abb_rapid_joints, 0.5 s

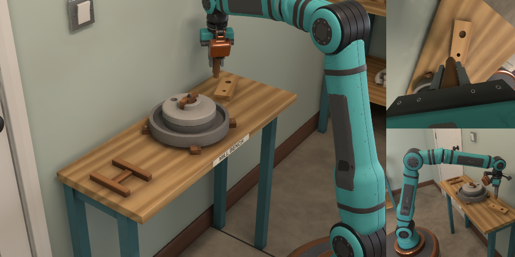R joints 29 14 90 0 75 -153, 704 -353 128, 0 0 -100, -82 -57 0, 27. Base. Camera -127 1280 994, 42 -74 -53, -87 -49 0
MoveAbsJ [28.7,13.9,90.3,-0.2,75.4,-153.3], vmax, fine, tool0;
g_MoveTo 27.5;
Set_base [0.0,0.0,0.0];

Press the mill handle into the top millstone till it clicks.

MoveAbsJ [18.5,9.8,92.1,0.2,77.8,-156.1], vmax, fine, tool0;
g_MoveTo 0.0;
Set_base [0.0,-0.1,0.0];
